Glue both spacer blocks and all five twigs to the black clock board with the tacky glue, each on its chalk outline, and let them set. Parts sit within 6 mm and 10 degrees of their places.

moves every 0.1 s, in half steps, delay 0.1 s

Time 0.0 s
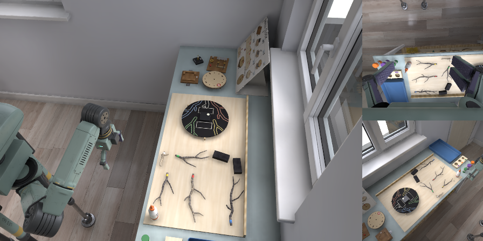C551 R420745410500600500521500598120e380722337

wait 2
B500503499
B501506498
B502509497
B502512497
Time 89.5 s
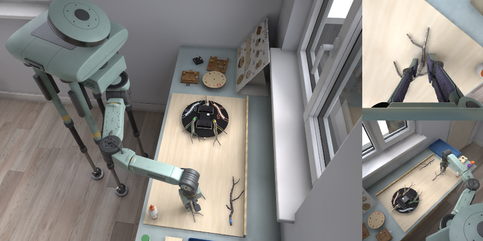C551 R494821386500600500407500462021e413763425

R500514500
R500506500
R500502500
R500502500498500499479
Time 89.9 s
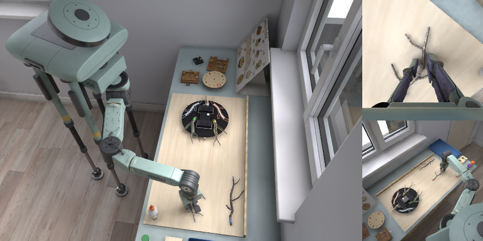C551 R494823386500600500407500463021e413764425

R500500500
hold
hold
hold
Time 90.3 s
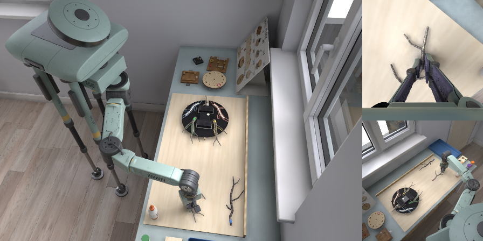C551 R494823386500600500407500462009e412764425

hold
hold
hold
hold
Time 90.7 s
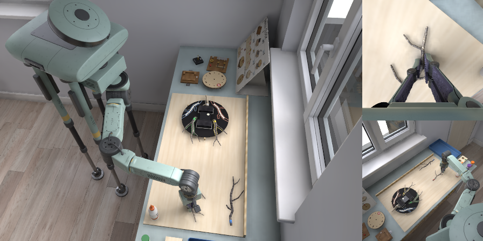C551 R494823386500600500407500462008e412764425

hold
R500488500
R500476500
R500460500
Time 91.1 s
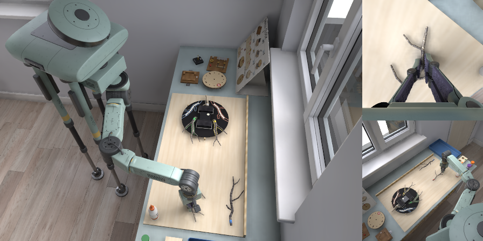C551 R494821386500600500407500463008e412763425

R502450507
R514452534502496501500
R528460567502492501500e508484503
R539470591499488502500e512490502
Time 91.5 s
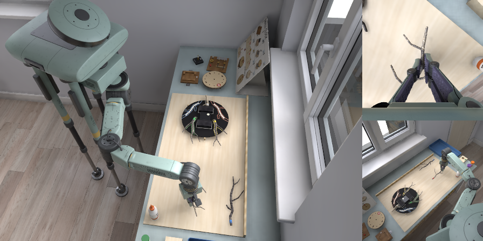C551 R497811393500600500408500460008e413758426

R544480602500488500500e514490503
R545486604502486501500
R545490604502486501500
R547490605502486501500
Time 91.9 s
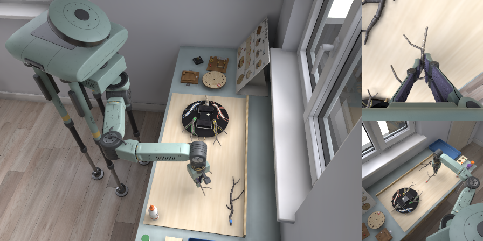C551 R505808412500600500412500452008e415756427

R545492604500488500500
R543494603500488500500
R544494606503486499500
R545494604503486499500
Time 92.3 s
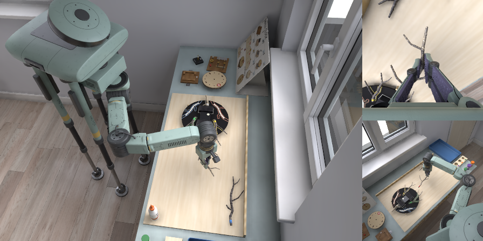C551 R516806437500600499418500443008e426753429

R547496605502486501500
R545498602500486500500
R544500606500486500500e564502522
R543500603501488498500
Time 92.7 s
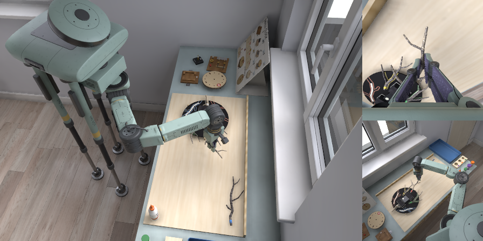C551 R525806459500600499424499435008e440752433

R543500603503488499500
R546500607502486501500
R545502604500486500500
R544506602500488500500
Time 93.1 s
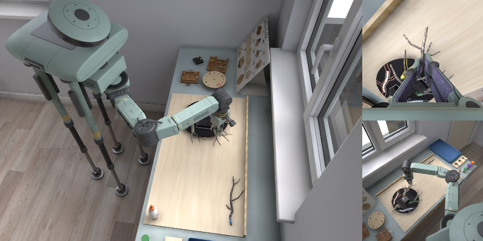C551 R534806479499600500430499429008e451752439

R544506602501488498500
R542510599501488498500
R537514589501488498500
R528518567500490500500
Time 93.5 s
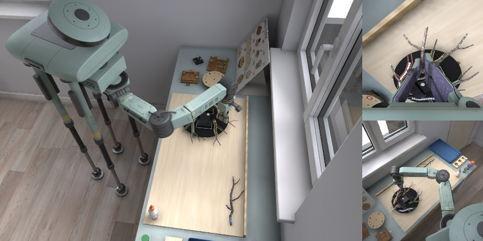C551 R544808502500600500437500422008e469752452

R517518542
R509512518501498498500
hold
hold
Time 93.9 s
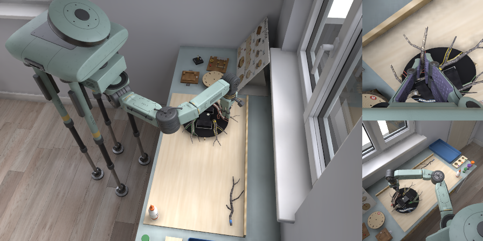C551 R546811508500600500440500420008e473754455

hold
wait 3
R497512501
R497524501500502500500
R498530499
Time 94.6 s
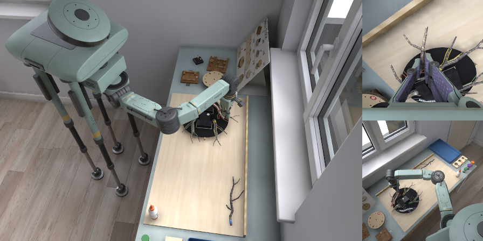C551 R546812508500600500439500420008e473755455

R500530500
R499524502
R499516502
R500510500
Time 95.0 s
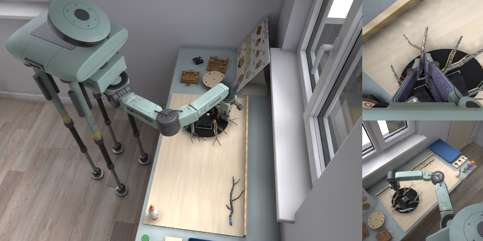C551 R546818508500600500439500421008e473757455

R500508500
hold
R500504500
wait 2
R500504500502500501510
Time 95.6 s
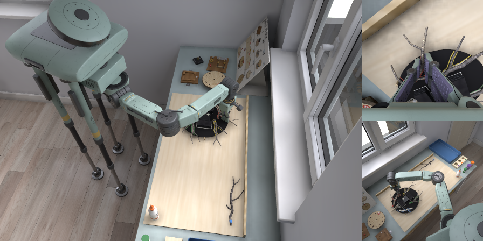C551 R546819508500600500439500421008e473757455

R500504500502500501509
hold
hold
R501496498
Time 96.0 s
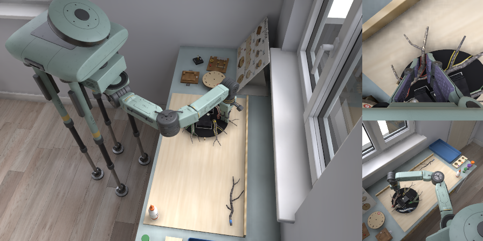C551 R546819508500600501439501421017e473758454

R499486497e500500500
R500466500
R500448500
R500444481498490499503
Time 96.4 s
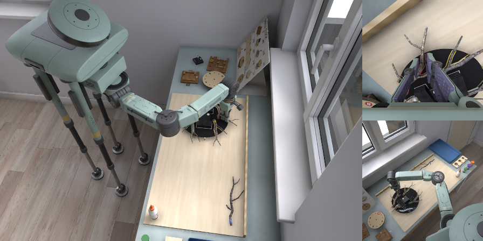C551 R546816508500600501439500421017e473757454

R498456444500470500500
R497472408500452500500
R497488385500442500500
R499496373500434500500
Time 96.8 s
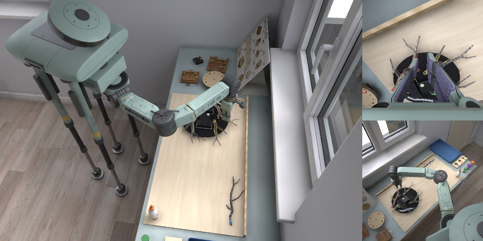C551 R546806497500600500455500411020e468753451

R498502368499430502500
R498506370497430501500
R496508374498432499500
R497508372500432500500
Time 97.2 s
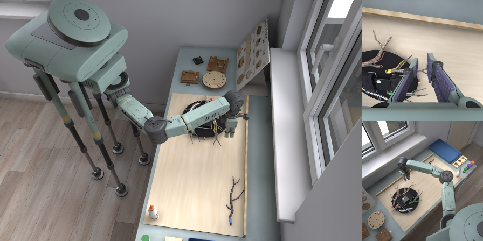C551 R545806467500600500509500400020e458757442

R496510374500430500500
R498514377498432499500
R498516375498432499500
R498518375498432499500
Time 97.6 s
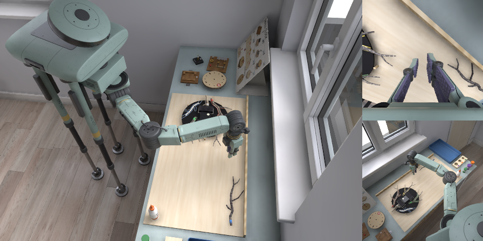C551 R544809440500600501555501417020e455760439

R498520375498432499500
R497524385498436499500
R499526398498444499500
R499526422498456499500
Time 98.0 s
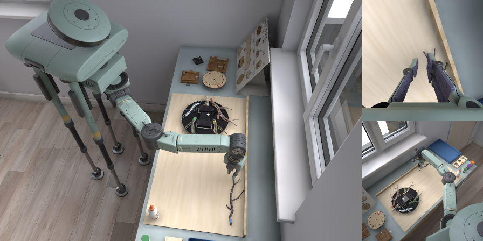C551 R543813417500600501585501447020e457762440

R502524452498472499500
R503520473498484499500
hold
hold
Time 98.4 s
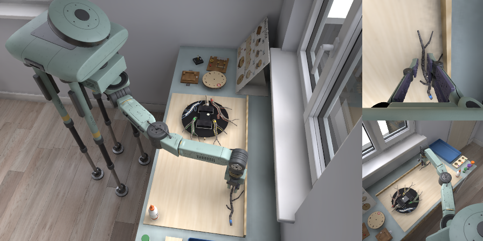C551 R543818405500600501595501467020e462764444

hold
hold
R500500500
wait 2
R500510500
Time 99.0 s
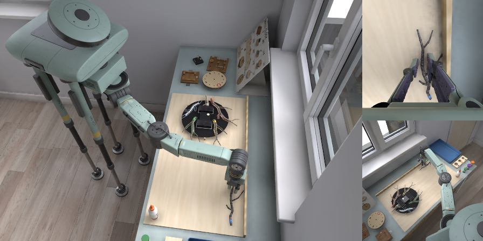C551 R543818405500600500595500468020e462764444

R498522499
R498526499
R501522498
R500514500
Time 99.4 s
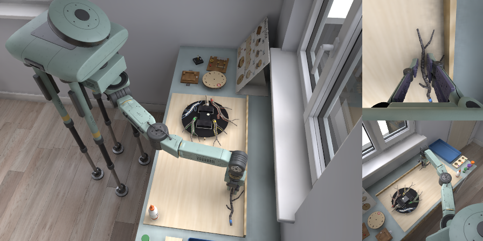C551 R543822405500600500595500468020e462767443

R500508500
hold
hold
R500500500500500500480
hold
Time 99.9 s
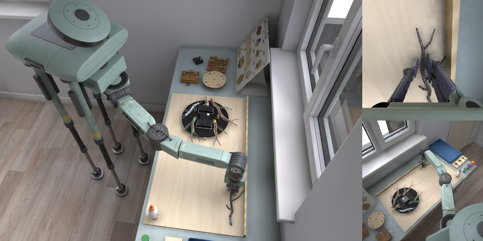C551 R543823405500600500595500468020e462767443

hold
hold
hold
hold
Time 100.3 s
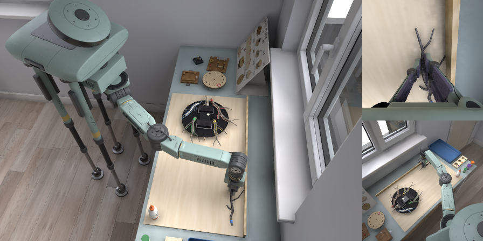C551 R543823405500600500595500468008e461767443

hold
hold
hold
hold
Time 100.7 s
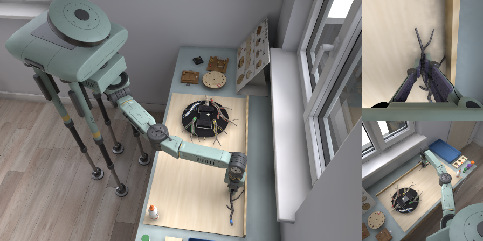C551 R543823405500600500595500468008e461767443

R500488500
R500474500
R500458500
R498450506500498500500
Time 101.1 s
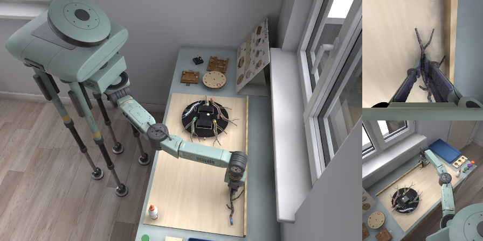C551 R543820405500600500595500468007e462765443

R485452533500480500500
R467460565500458500500
R453470589500440500500
R448478603502432501500
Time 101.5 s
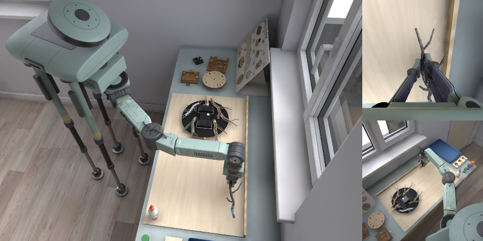C551 R539810414500600499599499487007e449760436

R445486610502428501500
R446488608501428503500e445506477
R445490610501428503500
R445494610503428503500
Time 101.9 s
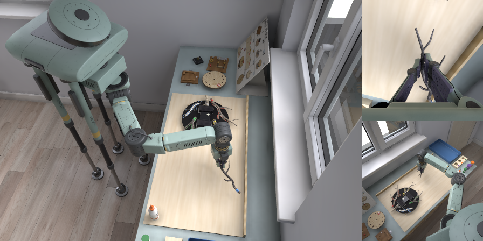C551 R529808433501600499595500532007e439760431

R445496610503428503500
R446496608501428503500
R447494607502430501500e482480498
R445496610502428501500e487470502
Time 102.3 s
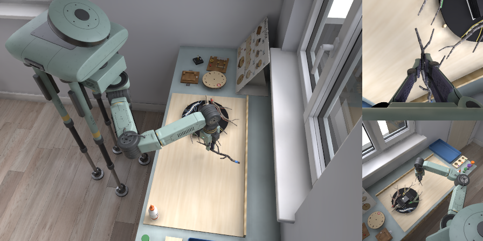C551 R518806456500600499566501575007e433760429

R445498610501428503500
R446502608501428503500
R446502608504430501500
R446502608504430501500
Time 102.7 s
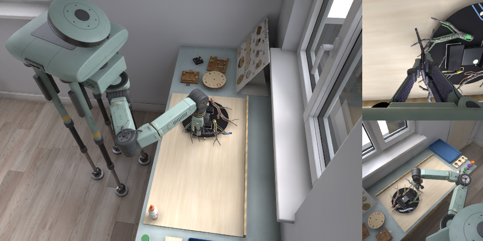C551 R505806482500600499514501599007e433757430

R447504611502428501500
R447508611499428502500
R451512601501434503500
R455516588502442501500
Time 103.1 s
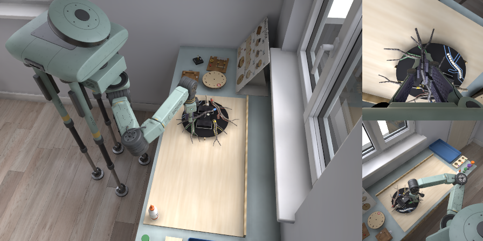C551 R495807502501600499470501595007e439758432

R469518561502458501500
R480518540502474501500
R492512518502488501500
hold
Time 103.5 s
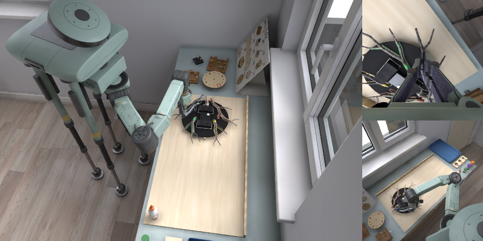C551 R488810516500600500440500580007e449761436

hold
hold
hold
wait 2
R502512501
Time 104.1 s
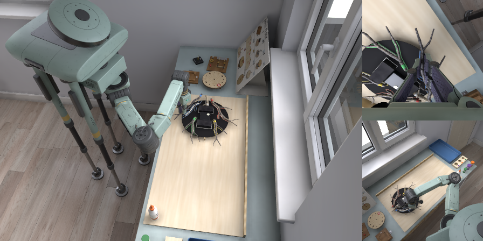C551 R488811517500600500439500579007e449761436

R502524501
R500532500
R498530499
R498524499
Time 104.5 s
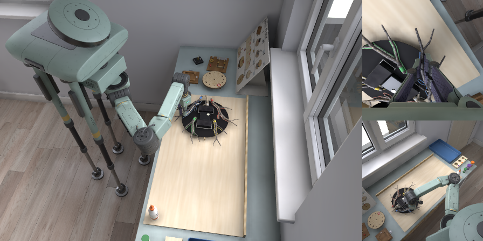C551 R488816517500600500439500580007e449764435

R500516500
R500510500
R500508500
hold
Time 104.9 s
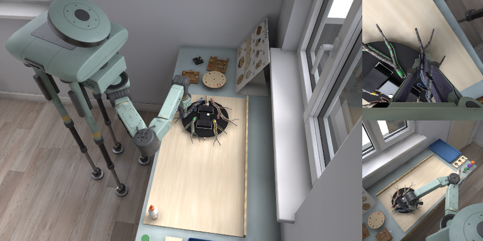C551 R488819517500600500439500580007e449765435

hold
R500504500500500500510
R500504500500500500509
hold
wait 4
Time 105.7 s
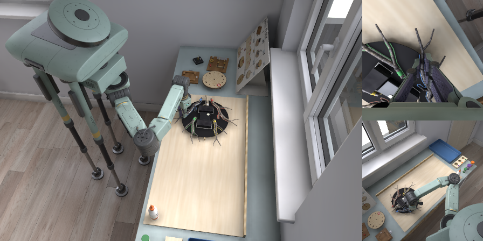C551 R488819517500600500439500580010e449765435

hold
R500496500
R500486500
R502468501
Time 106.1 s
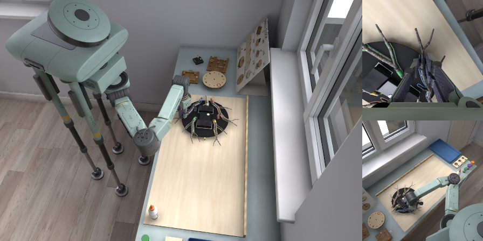C551 R488819517500600500439500580016e449765435

R500448500
R497430497500498500540
R493416489500500500540
R482416471500500500540
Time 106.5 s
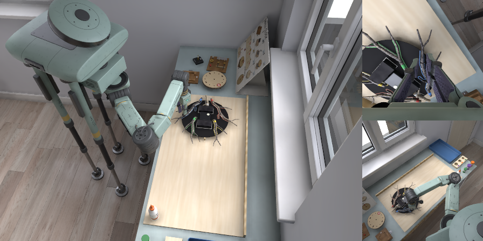C551 R487806516500600500439500579020e447758435

R464430445499500502540
R451448426499500502540e410494465
R447462419499500502540e385484465
R452476429499500502540e392482476
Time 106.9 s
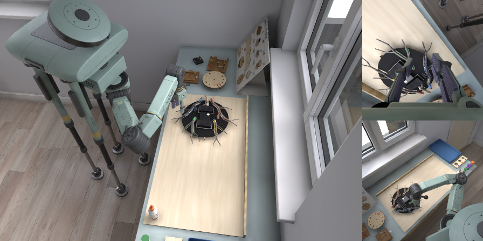C551 R481794506500600500439500579049e436756431

R465484448499500502540
R479492469499500502540
R492498487500500500540
R499500497498500499535
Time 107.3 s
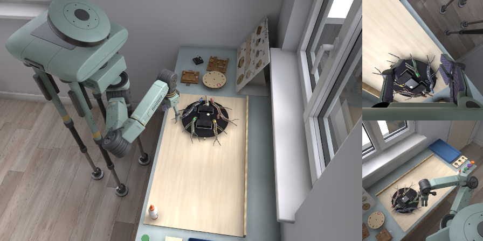C551 R473789495500600501439500579089e419755427

R500500500
hold
hold
hold
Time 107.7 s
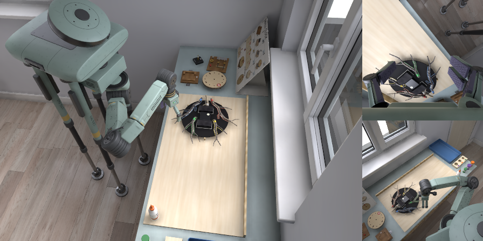C551 R473789495501600500439500579119e419755427

hold
hold
hold
hold
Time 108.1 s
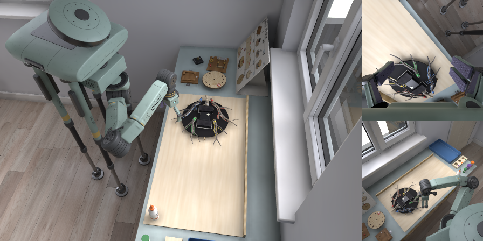C551 R473789495500600500439500579120e419755427

hold
hold
hold
hold
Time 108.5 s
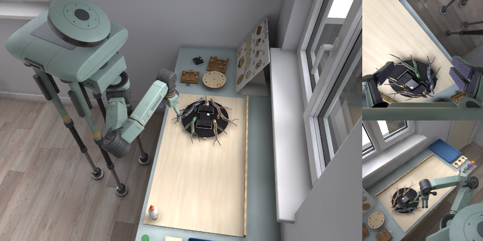C551 R473789495500600500439500579120e419755427

hold
hold
hold
hold
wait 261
done
